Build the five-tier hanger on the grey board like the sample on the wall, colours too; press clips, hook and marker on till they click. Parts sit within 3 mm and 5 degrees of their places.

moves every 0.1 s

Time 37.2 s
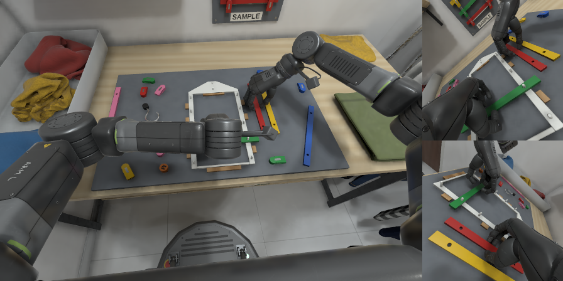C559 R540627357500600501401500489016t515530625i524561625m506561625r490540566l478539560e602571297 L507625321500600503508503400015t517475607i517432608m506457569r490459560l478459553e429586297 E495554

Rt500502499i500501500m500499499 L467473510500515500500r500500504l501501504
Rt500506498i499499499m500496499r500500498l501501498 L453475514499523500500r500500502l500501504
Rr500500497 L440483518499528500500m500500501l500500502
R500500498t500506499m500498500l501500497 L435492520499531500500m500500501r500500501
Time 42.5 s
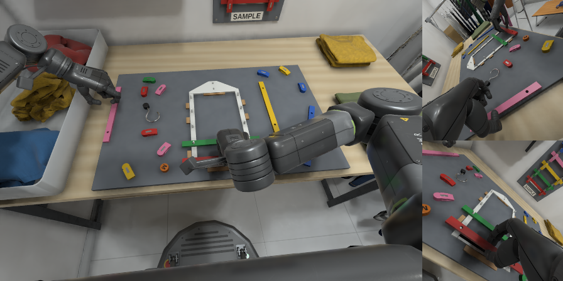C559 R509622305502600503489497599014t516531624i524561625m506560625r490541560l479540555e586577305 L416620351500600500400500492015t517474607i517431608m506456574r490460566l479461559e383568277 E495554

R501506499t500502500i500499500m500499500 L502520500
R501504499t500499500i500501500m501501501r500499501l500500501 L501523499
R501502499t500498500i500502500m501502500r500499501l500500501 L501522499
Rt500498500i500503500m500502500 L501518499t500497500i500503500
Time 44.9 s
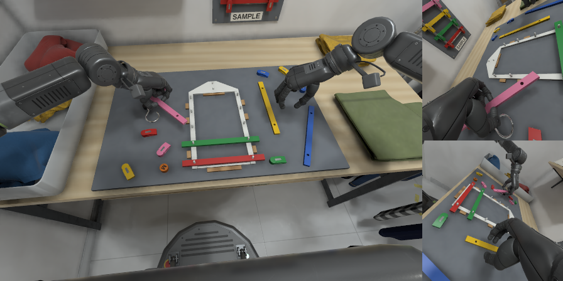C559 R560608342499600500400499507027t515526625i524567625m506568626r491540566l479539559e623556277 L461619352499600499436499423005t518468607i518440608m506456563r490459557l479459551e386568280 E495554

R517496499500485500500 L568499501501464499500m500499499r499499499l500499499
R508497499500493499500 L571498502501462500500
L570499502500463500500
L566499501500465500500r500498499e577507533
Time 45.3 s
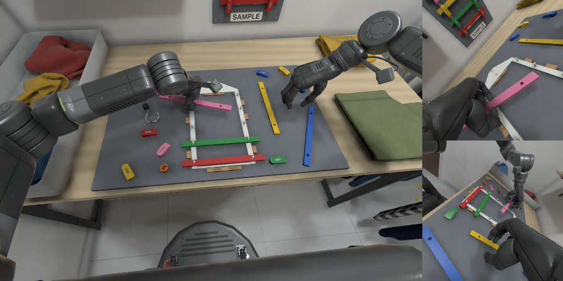C559 R563607342500600500400500497027t515526625i524567625m506568626r491540566l479539559e623556278 L490619352500600499481499402006t518468607i518440608m506455562r490458556l478458551e408576294 E495554

R498499499500500500500 L556500500501470500500e570499525
L539502500501478501500e553497516
L522506499500487500500e534501507
L508508499500494500500
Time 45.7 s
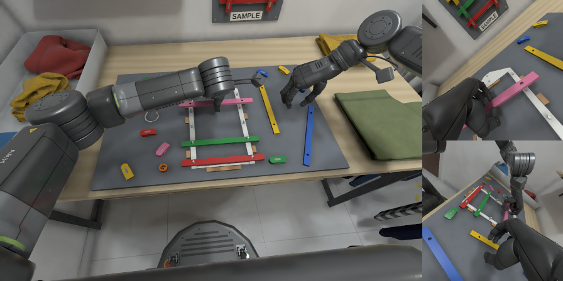C559 R563607342499600500400499497027t515526625i524567625m506568626r491540566l479539559e622556278 L504620352500600500508500400006t518468607i518440608m506455562r490457556l478458550e430576301 E495554

L501508499
hold
hold
hold
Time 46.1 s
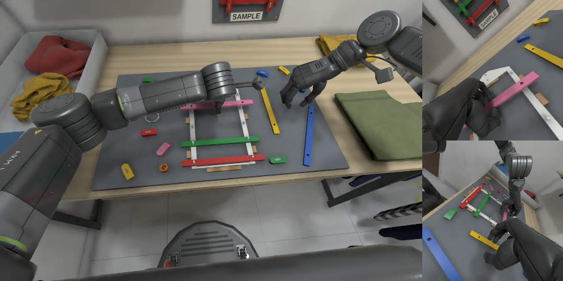C559 R563607342500600500400500497027t515526625i524567625m506568626r491540566l479539559e622556278 L505623353500600500509500400006t518468607i518440608m506455562r490457556l478458550e431578301 E495554

L499499499
hold
L498499499
R498498498 L497499499
hold
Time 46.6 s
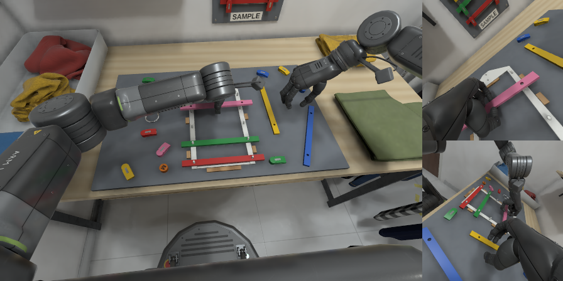C559 R563607342500600500400500497027t515526625i524567625m506568626r491540566l479539559e622556278 L504623353500600500509500400006t518468607i518440608m506455562r490457556l478458550e431578301 E495554

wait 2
Rt500499500i500501501
Rt499493501i499509502m500493495
Rt499480502i496522502m499481481
Rt499469500i494531499m499477464
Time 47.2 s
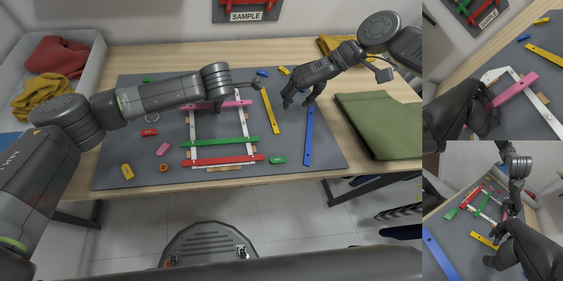C559 R563607342500600500400500497040t514514626i522583628m505554614r491540566l479539559e622556278 L504623353500600500509500400006t518468607i518440608m506455562r490457556l478458550e431578301 E495554

Rt500469497i493529496m500485461
Ri495517496m501495470
Rm501499484
Rm501499493
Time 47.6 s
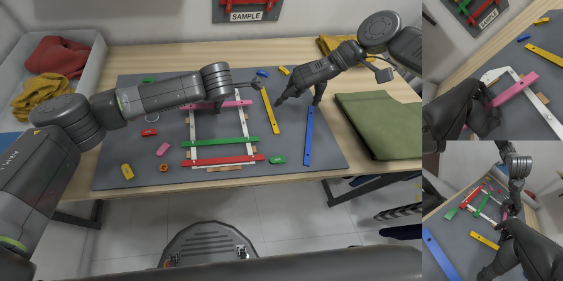C559 R563607342500600500400500497071t515489623i516605624m506544576r491540566l479539559e622556278 L504623353500600500509500400006t518468607i518440608m506455562r490457556l478458550e431578301 E495554

hold
hold
Rm500500499
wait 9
Rt500509502i499490502 L499502499t499495497i501508496
Rt500514502i499485502 L499504499500501499500
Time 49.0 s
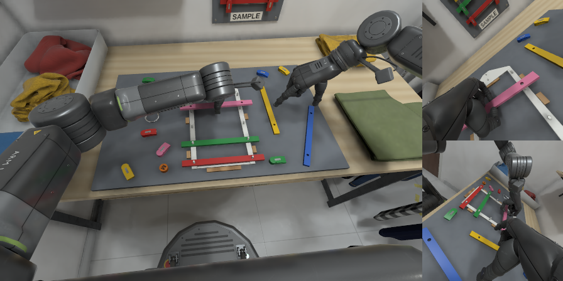C559 R563607342500600500400500497069t515489623i515603624m506544574r491540566l479539559e622556278 L504623353500600500509500400006t518468607i518440608m506455562r490457556l478458550e431578301 E495554

Rt501515500i500483496 L499505499
Rt500512495i500488491 L499503499
Rt500510489i501489484 L500503499
Rt501511484i501490487 L500502499
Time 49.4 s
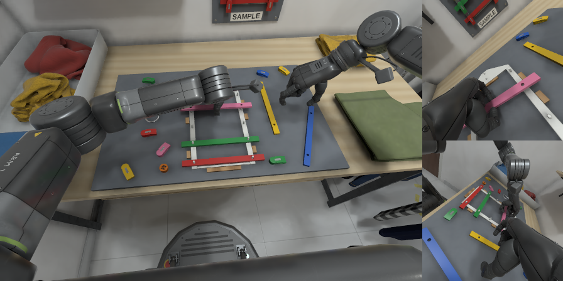C559 R563607342500600500400500497043t515506622i515584619m506544574r491540566l479539559e622556278 L504625353501600500508500400006t517468607i518439608m506455562r490457556l478458550e430579300 E495554

Rt501509487i501490492 L499502499
Rt501511492i501490497 L499502499
Rt501511497i501494499
Rt501508499 L499502498
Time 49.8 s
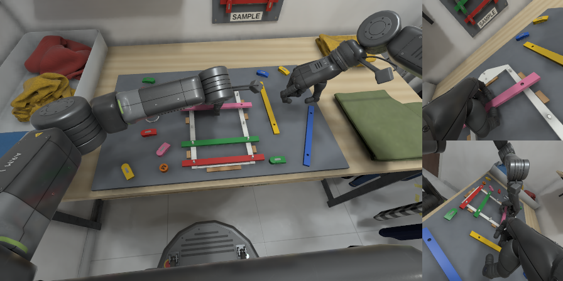C559 R563607342500600500400500497024t516519607i517571608m506544574r491540566l479539559e622556279 L504626353501600500508500400005t517468606i518440608m506455562r490457556l478458550e431579300 E495554

Rt500500499i501497499m500500499r500500499
Rt499496500i500498500m499500500r499500500
Rt500499500m500500501
Rt501503500m500500501
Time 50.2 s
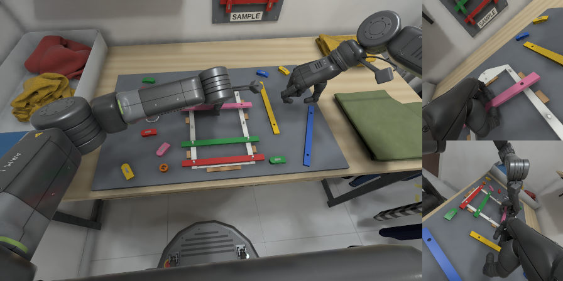C559 R563607342500600500400500497020t516521607i517568607m506544574r490540566l479539559e622556279 L504626353501600500508500400005t517467605i518439608m506455562r490457556l478458550e430579300 E495554

Rt501505500 Lt501497500
Rt500502499i500497499m500500499 L499498499
Rt500501500i500499500m500500499 L499495499
Ri500498499 L499493499
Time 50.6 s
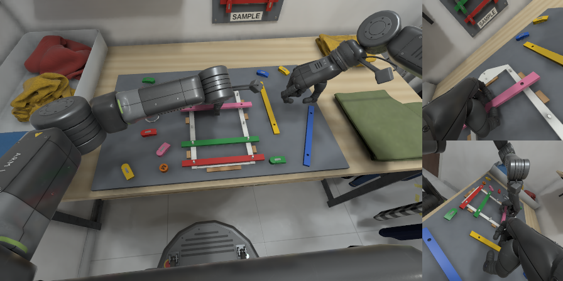C559 R563607342500600500400500497015t517525606i517567607m506543574r490540566l479539559e622556278 L504625353501600500508500400005t517468607i518440608m506455562r490457556l478458550e430579300 E495554

Rt500501500i500501500m500500501
Rm500500501 L499496499
Li502508495
L500498499
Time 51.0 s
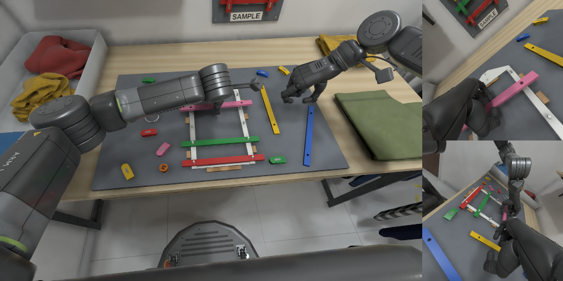C559 R563607342500600500400500497015t517526606i517568607m506543574r490540566l479539559e622556278 L504624353501600500508500400006t518468607i518440608m506455562r490457556l478458550e430578300 E495554

hold
Lt499495498
hold
hold
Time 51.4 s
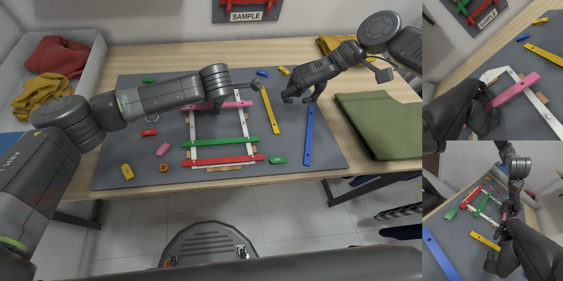C559 R563607342500600500400500497014t517526606i517568607m506543574r490540566l479539559e622556278 L504624353501600500508500400006t517468607i519440608m506455562r490457556l478458550e431578300 E495554

L499499499502500501500
L499500499505500503500
L499500498505500503500
L499500499504500502500
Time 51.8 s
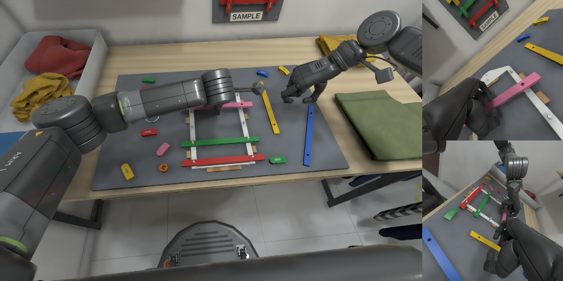C559 R563607342500600500400500497014t517526606i517568607m506543574r490540566l479539559e622556278 L504624353498600504508505400006t517468607i519440608m506455562r490457556l478458550e431579300 E495554

L499501499
L499503499
L500503499
L499502499
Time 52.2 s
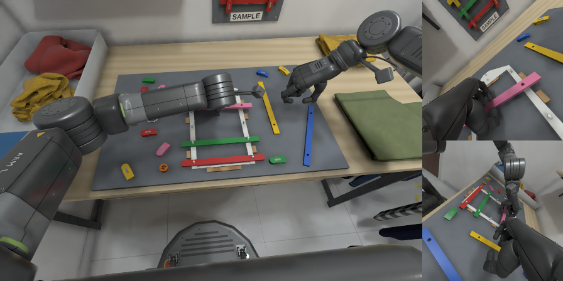C559 R563607342500600500400500497014t517526606i517568607m506543574r490540566l479539559e622556278 L504625353497600506508506401006t517468607i519440608m506455562r490457556l478458550e431579300 E495554

L499502499
L499502499
hold
hold
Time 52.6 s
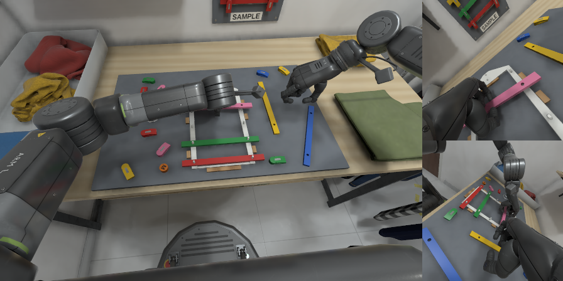C559 R563607342500600500400500497014t517526606i517568607m506543574r490540566l479539559e622556279 L504626353497600506508506401006t517468606i519440607m506455562r490457556l478458550e431579300 E495554

L499498499
L499495499
L499494499
L499494499
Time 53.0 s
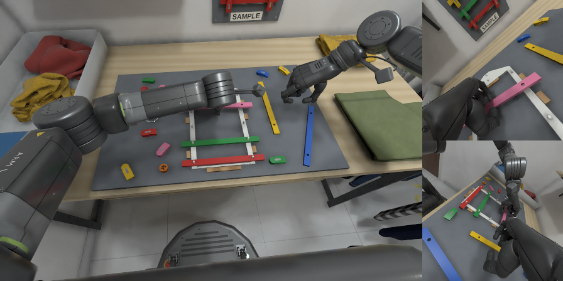C559 R563607342500600500400500497014t517526606i517568607m506543574r490540566l479539559e622556278 L504624353497600506508506401006t517468607i519440608m506455562r490457556l478458550e431579300 E495554

Lt501495498i501508496
hold
hold
L499500499499498499500
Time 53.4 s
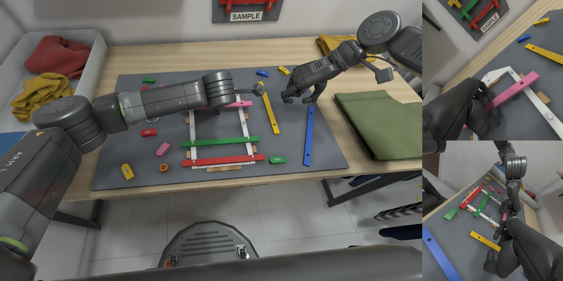C559 R563607342500600500400500497014t517526606i517568607m506543574r490540566l479539559e622556278 L504624353497600506508506401006t518468607i518440608m506455562r490457556l478458550e431579300 E495554

L499502499498497498500e501499501
L499503499
L499503500500499499500
L499503499
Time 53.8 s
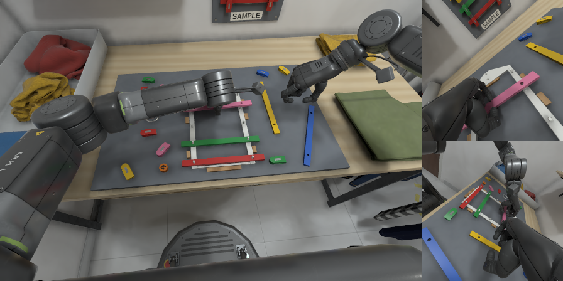C559 R563607342500600500400500497014t517526606i517568607m506543574r490540566l479539559e622556278 L504625353499600504511504401006t518468607i518440608m506455562r490457556l478458550e431579300 E495554

L499502499
L499502499
L499503499
hold
R499499500
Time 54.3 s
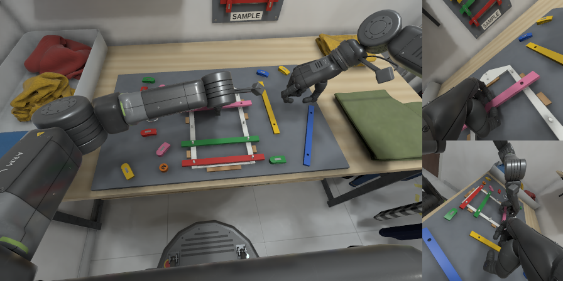C559 R563607342500600500400500497014t517526606i517568607m506543574r490540566l479539559e622556279 L504625353499600505511505401005t518468606i518440607m506455562r490457556l478458550e431579300 E495554

hold
hold
hold
L499498498
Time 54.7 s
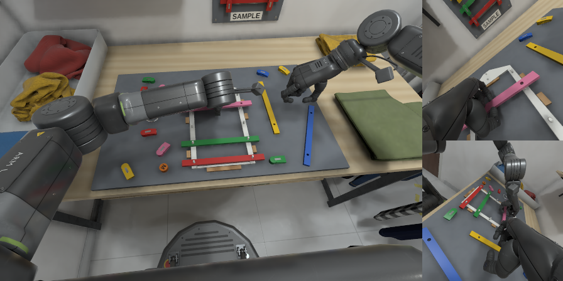C559 R563607342500600500400500497014t517526606i517568607m506543574r490540566l479539559e622556279 L504625353499600505511505401005t518468606i518440607m506455562r490457556l478458550e431579300 E495554

L499495498
L499494499
hold
L499496499
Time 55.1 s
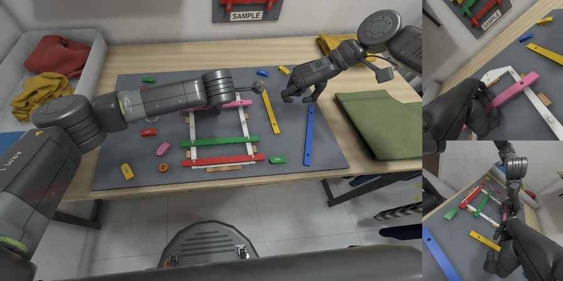C559 R563607342500600500400500497014t517526606i517568607m506543574r490540566l479539559e622556278 L504624353499600504511504401006t518468607i518440608m506455562r490457556l478458550e431578300 E495554

hold
hold
hold
L499500499501502499500
L499501499502504499500
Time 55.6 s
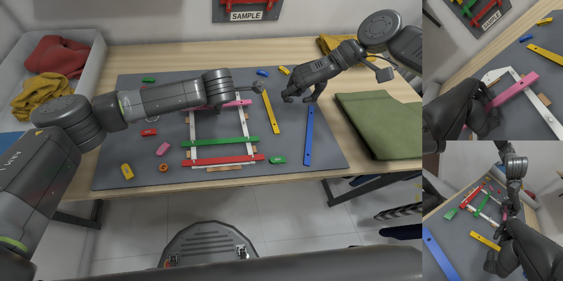C559 R563607342500600500400500497014t517526606i517568607m506543574r490540566l479539559e622556278 L504624353499600505510505401006t518468607i518440608m506455562r490457556l478458550e431578300 E495554

L499503499
L500503499
L500503499
L500503499
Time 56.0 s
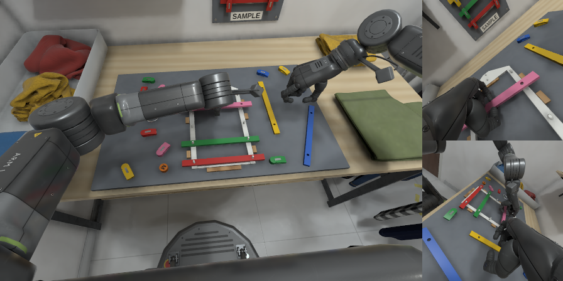C559 R563607342500600500400500497014t517526606i517568607m506543574r490540566l479539559e622556278 L504625353500600506508506400006t518468607i518440608m506455562r490457556l478458550e430579300 E495554

hold
hold
L499499499
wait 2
R496501503 L499502499
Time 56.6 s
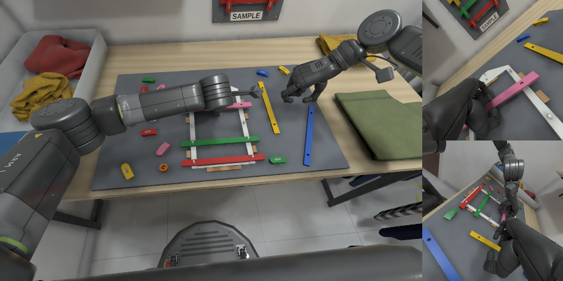C559 R563607342500600500400500497014t517526606i517568607m506543574r490540566l479539559e622556278 L504626353500600506508506400006t518468607i518440608m506455562r490457556l478458550e430580300 E495554

R492503508500499500500 L499505499t500496498i501506497
R485507517500498500500 L499506499t500499499i500502499
R479510525500497499500e478503527 L499504499t500501500i500499500
R476512530501496499500e472504532 Lt500502500i500499500
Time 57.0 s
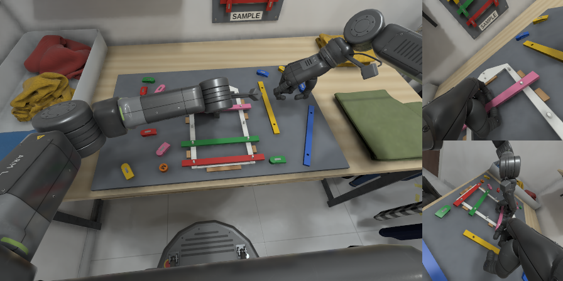C559 R559609347499600500400499496015t517526606i517568607m506543574r490540566l479539559e617558286 L504628353500600506508506400006t518468607i518439608m506455562r490457556l478458550e430581299 E495554

R476512530501496500500e470505531 L499500499t500503500i500498500
R482515522 Lt500503500i500498500
R489515513501499500500 L500497499t499505500i499494500m500500502r500501501l500501501
R495511505501499499500 L500491498t499503500m500501506r500501502l501503503
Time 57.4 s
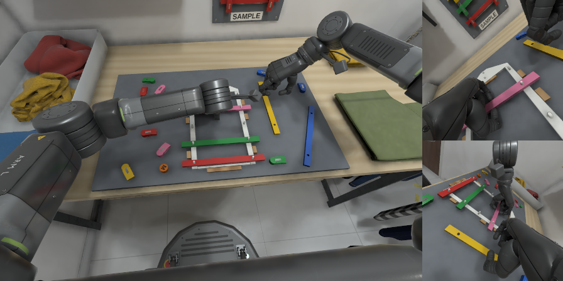C559 R551616358500600500400500491015t517526606i517568607m506543574r490540566l479539559e607560295 L504629353500600506508506400011t518472607i518437608m506455562r490457556l478458550e430581299 E495554

R498505501 L499484499m500502507r500502506l500501504
L492478501500496500500m500501507r500501504l500501503
L483475504499489500500t500502500i500498500m500500506r500502506l500501506e497486504
L469473509499479500500i500497500r500501505l501501504
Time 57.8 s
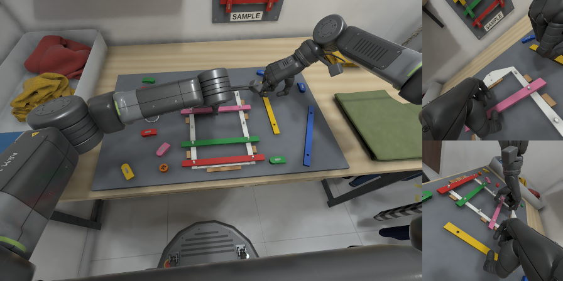C559 R550618359500600500400500491015t517526606i517568607m506543574r490540566l479539559e606561296 L501622354499600506514506401015t517475607i517432608m506457571r490459561l478461555e429578300 E495554

L455473514499470500500r500501505l501500504
L444483517499463500500m500500501r500500502l501500502
L439493518498460499500r500500501e494496500
L437499518498458499500m500500501e496497500
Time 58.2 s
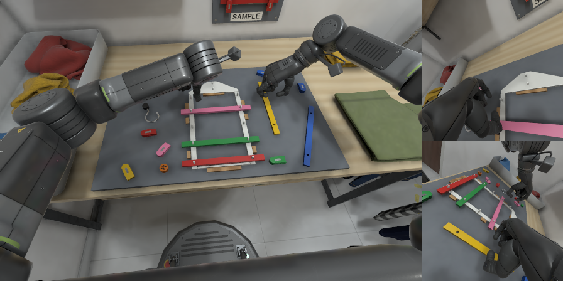C559 R550618359500600500400500491015t517526606i517568607m506543574r490540566l479539559e606561296 L481615360498600503558503419018t517476607i517429608m506457574r490460566l479461559e426575301 E495554

L437499518499458500500e496487503
L437500518499458500500e497479505
L436498519500458499500e501481505
L441498517500461499500e507489504
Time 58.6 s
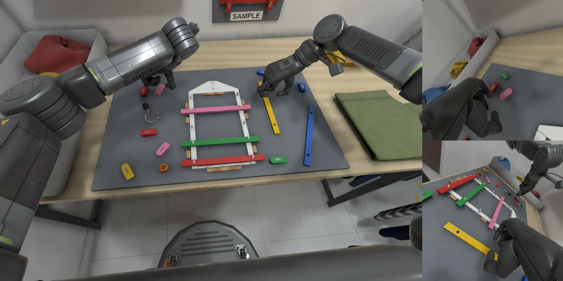C559 R550618359500600500400500491015t517526606i517568607m506543574r490540566l479539559e607561296 L458615367498600501591502458018t517476607i517429608m506457574r490460566l479461560e425568302 E495554

L446500515500464499500
L462506510500474499500
L474510506500483500500
L488509502
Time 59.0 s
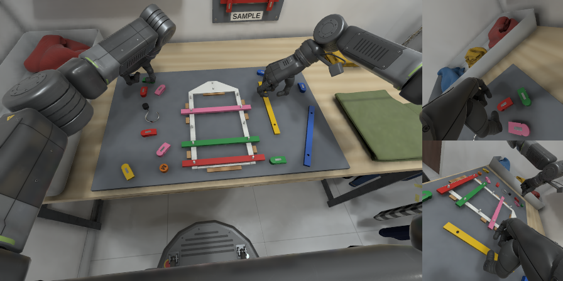C559 R550618359500600500400500491015t517526606i517568607m506543574r490540566l479539559e607561295 L440616373500600500600500502018t517476607i517429608m506457574r490460566l479461560e429567303 E495554

hold
L500500499500500500500
L500499498
hold
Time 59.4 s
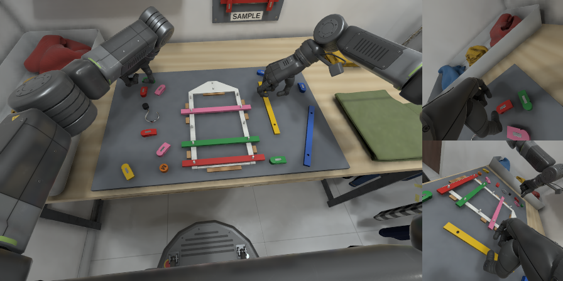C559 R550618359500600500400500491015t517526606i517568607m506543574r490540566l479539559e607561296 L438618373500600499600500506018t517476607i517429608m506457574r490460566l479461560e430567303 E495554

R499502499
R498509498500501501500 L499499499
R498516498
R499522498
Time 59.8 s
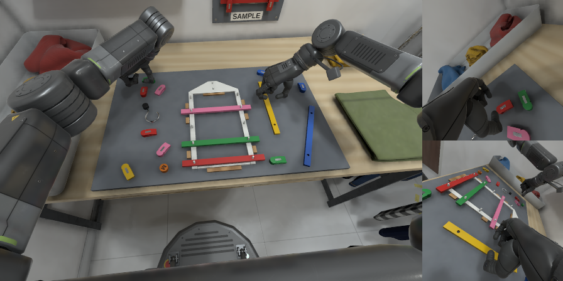C559 R550620359499600500400500491015t517526606i517568607m506543574r490540566l479539559e607563295 L438618373500600499600500506018t517476607i517429608m506457574r490460566l479461560e430567303 E495554

R499523499
R500521498
R500515499t500505500i500496500
R500509499
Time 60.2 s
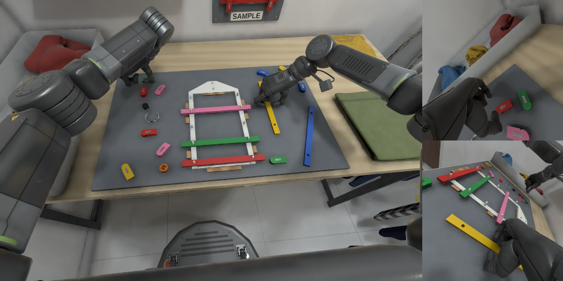C559 R550630358499600500400499491014t517527606i517567607m506543574r490540566l479539559e605567295 L438618373500600499600500506018t517476607i517429608m506457574r490460566l479461560e430567303 E495554

R499504499i500496500
Ri500496500
hold
Rt500502500i500496500
Rt500503500i500496500
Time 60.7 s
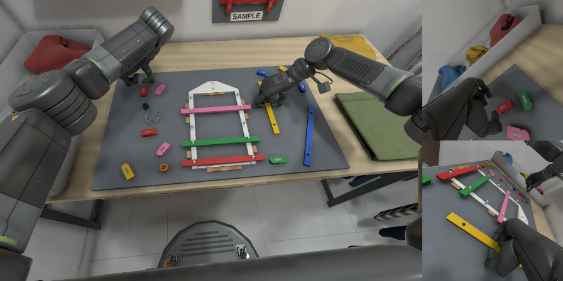C559 R550631359499600500400499492007t517531606i518562607m506543574r490540566l479539559e605568296 L438618373500600499600500506018t517476607i517429608m506457574r490460566l479461560e430567303 E495554

Rt500498500
R500497499t500500499i500499500
R501492499t501503498i501497498m500500498r500500498l500500499e500493502
R498482497500502499500t501507497i501495497m500500497r500500497l500500497
R491472495500508499500t501506498m500500497l501500497
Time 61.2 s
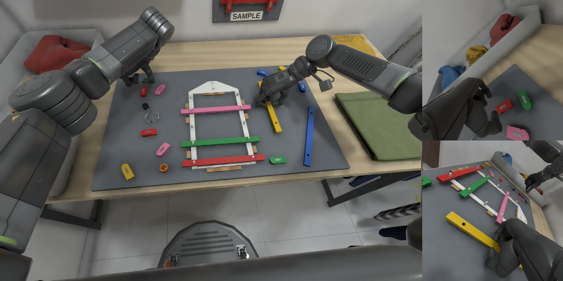C559 R550630359499600500400499492006t517531606i518561607m506543573r490540565l479539559e606565295 L438618373500600499600500506018t517476607i517429608m506457574r490460566l479461560e430567303 E495554

R482471490500518499500t501506498i501494498m500500497r500500497
R471476485500528500500m500500497r500500497l501501498
R466485482500533500500t500506498m500500497l500500498
R466491482500533500500m500500497r500500497l500500498e509484493
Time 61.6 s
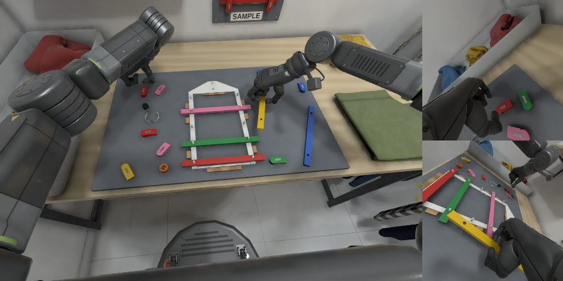C559 R540620354501600500403501525005t518532606i518561608m506544569r490540561l479540555e612560291 L438618373500600499600500506018t517476607i517429608m506457574r490460566l479461560e430567303 E495554

R469496483500532500500m500500497l500500498e502485499
R470499484500530501500m500500497r500501497l500501498e499491502
R470499484500529501500e495504505
R469499484500530500500m500500497r500501498l500501498e489519509
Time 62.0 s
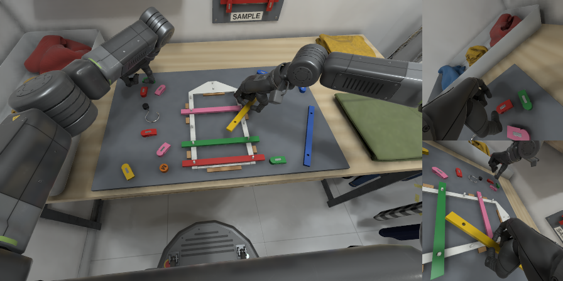C559 R528619347501600500422501563005t518532606i518561608m506544566r490541558l478540553e612556291 L438618373500600499600500506018t517476607i517429608m506457574r490460566l479461560e430567303 E495554

R466498484500534500500e480530514
R464499482501538500500e470529521
R461498481501541500500m500501499r500501499l500501499
R463498483501538500500
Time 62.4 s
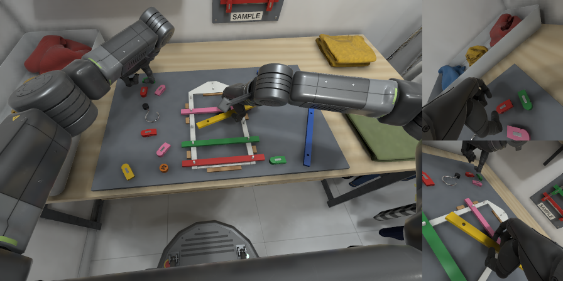C559 R514619340500600499462501592005t517532606i518561608m506544563r490541557l478541551e601567299 L438618373500600499600500506018t517476607i517429608m506457574r490460566l479461560e430567303 E495554

R471502486501529500500
R482506491501519500500i501493497r500502499
R493509495500509500500
R498508498
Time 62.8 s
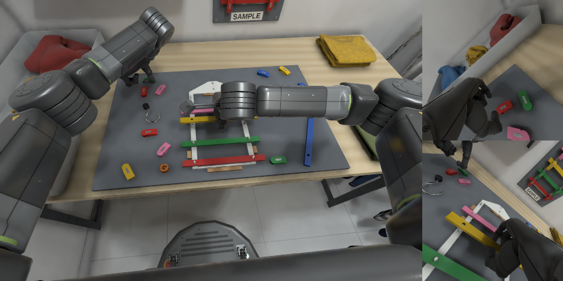C559 R506621336500600500491500600006t517532606i518561608m506545563r490543556l478542551e588572305 L438618373500600499600500506018t517476607i517429608m506457574r490460566l479461560e431567303 E495554

hold
hold
hold
hold
R500499499 Lt501504505i499495507m499500506
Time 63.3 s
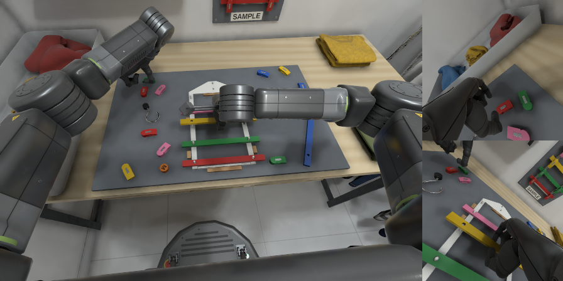C559 R506623336500600500491500600006t517532606i518561608m506545563r490543556l478542551e588573305 L438618373500600499600500506018t517476607i517429608m506457574r490460566l479461560e431567303 E495554

Lt501514514i501483515m499492527
Lt500526517i503472516m499466546
Lt499530511i506475509m501444543
Lt498521503i503484501m501449523
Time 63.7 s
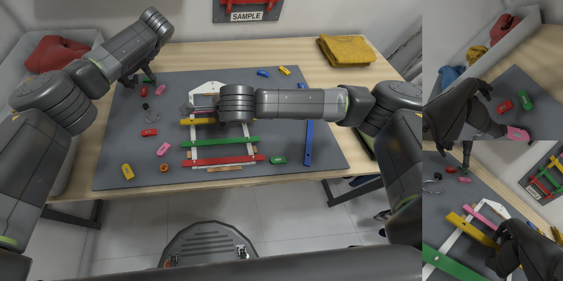C559 R506623336500600500491500600006t517532606i518561608m506545563r490543556l478542551e588573305 L438618373500600499600500506083t517505625i521399626m506417625r490460566l479461560e431567303 E495554

Lt498511499i504493499m501466505
Lm500486499
hold
Lt500501500
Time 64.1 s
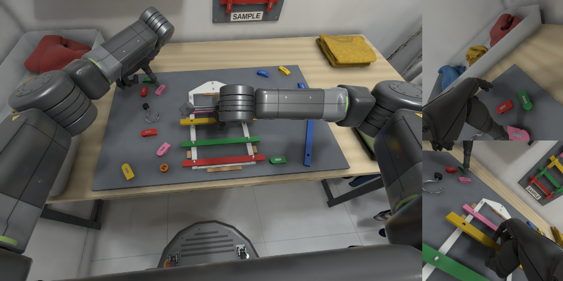C559 R506623336500600500491500600006t517532606i518561608m506545563r490543556l478542551e588573305 L438618373500600499600500506096t515512623i524394624m506394625r490460566l479461560e431567303 E495554

R500500499501500499500 Lt500497501i500507501m500505500
R500503500502501497500 Lt500491501i500513501m500511500
R499505500503501496500 Lt500487501i500515501m500513500
R499505499 Lt500488500i500512500m500513500
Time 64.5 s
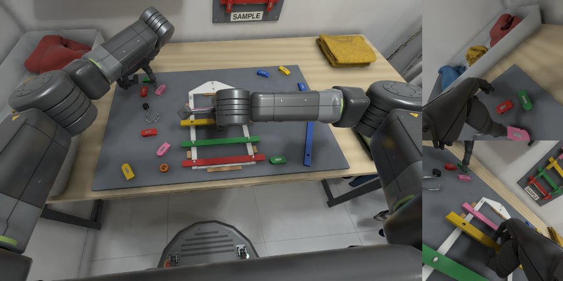C559 R506624337503600503492498600006t517532606i518561608m506545563r490543556l478542551e586574306 L438618373500600499600500506079t515501625i524409625m506406625r490460566l479461560e431567303 E495554

R500504499 Lt500490500i500512500m500513500
R500503499500500499500 Lt500488500i500512500m500512500
R500502499 Lt500487500i500512500m500512500
R500501499 Lt500488500i500512500m500512500
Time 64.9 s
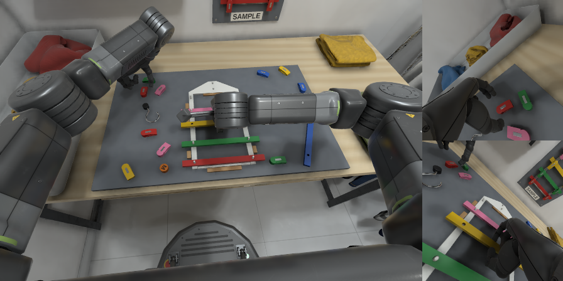C559 R506626337504600503492498600006t517532606i518561608m506545563r490543556l478542551e585575306 L438618373500600499600500506050t515487625i524423625m506421625r490460566l479461560e431567303 E495554

Lt500490500i500505500m500510500
Lt500491500i500505500m500505500
Lt500497500m500503500
Lt500497500
